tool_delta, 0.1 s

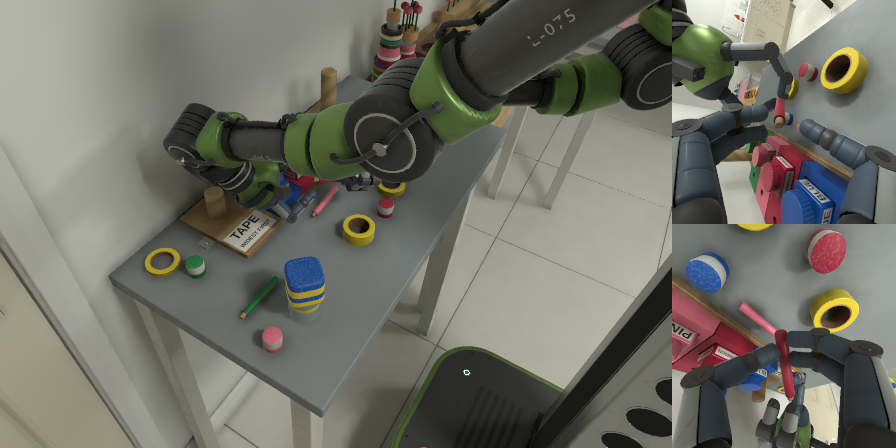R 39 619 695, -30 94 -16, 47 0 -88, 6, tips 0 -12 127, 12 10 130, -12 11 129. L -11 596 668, 83 34 44, -13 88 -45, 30, tips 0 24 130, 12 -23 131, -12 -23 131. Base. Camera 689, 2 72 69, 100 -3 0

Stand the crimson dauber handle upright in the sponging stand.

R500500500500500500494t500507496i500494497m500494497 L499501513500500500501t500501500i500500500m500500500 B500500500
